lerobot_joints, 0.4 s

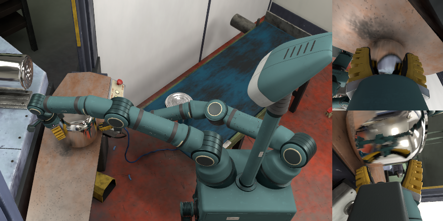R joints -46 108 47 44 109 22 91, 314 626 359, 0 100 0, 0 0 100, 76. L joints 76 46 1 42 4 85 39, 238 791 379, 12 -25 -96, 90 43 0, 65. Torso joints 25. Camera -855 435 1812, 65 -6 -76, -2 -100 6
{"right_j1.pos": -46.3, "right_j2.pos": 108.0, "right_j3.pos": 47.1, "right_j4.pos": 43.6, "right_j5.pos": 108.6, "right_j6.pos": 21.9, "right_j7.pos": 91.0, "right_grip.pos": 87, "left_j1.pos": 75.9, "left_j2.pos": 45.6, "left_j3.pos": 1.0, "left_j4.pos": 42.1, "left_j5.pos": 4.5, "left_j6.pos": 85.1, "left_j7.pos": 38.9, "left_grip.pos": 74, "t1.pos": 25.4}

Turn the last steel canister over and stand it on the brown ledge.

{"right_j1.pos": -39.1, "right_j2.pos": 101.3, "right_j3.pos": 45.8, "right_j4.pos": 61.1, "right_j5.pos": 123.0, "right_j6.pos": 25.8, "right_j7.pos": 69.6, "right_grip.pos": 79, "left_j1.pos": 78.4, "left_j2.pos": 39.9, "left_j3.pos": 2.9, "left_j4.pos": 43.5, "left_j5.pos": 6.1, "left_j6.pos": 83.3, "left_j7.pos": 31.3, "left_grip.pos": 78, "t1.pos": 25.5}
